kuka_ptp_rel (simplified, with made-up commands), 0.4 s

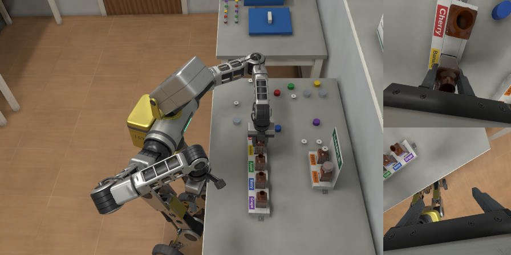R joints 1 122 34 118 -45 101 -138, 281 -290 326, 0 0 -100, 0 -100 0, 110. L joints 89 48 -91 120 -91 89 -1, 372 164 80, 0 0 -100, 95 30 0, 40. Torso joints 395. Base. Camera 588 -893 1469, -30 58 -76, 92 37 -8

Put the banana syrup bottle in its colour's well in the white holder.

L: PTP_REL {A1 -0.99, A2 0.00, A3 -0.59, A4 -0.15, A5 -1.23, A6 -0.83, A7 -0.10}
L: GRIP(30.0)
